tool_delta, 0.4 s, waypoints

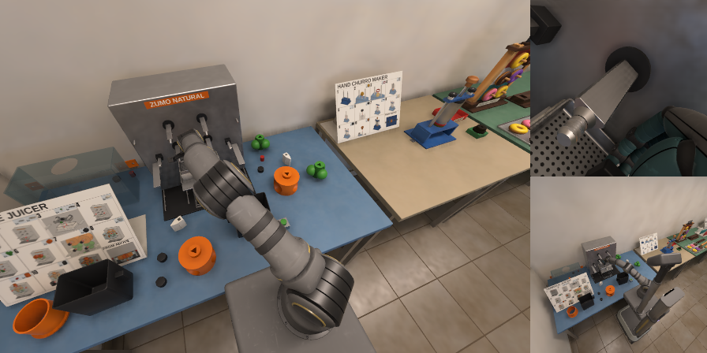R -272 599 587, -1 100 5, -34 -5 94, 7, tips 12 29 104, 17 49 105, 3 49 105. Base. Camera 783, 0 77 64, 100 0 0

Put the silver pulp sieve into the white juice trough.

R498498514498501500493t501512496i500493498m500496498
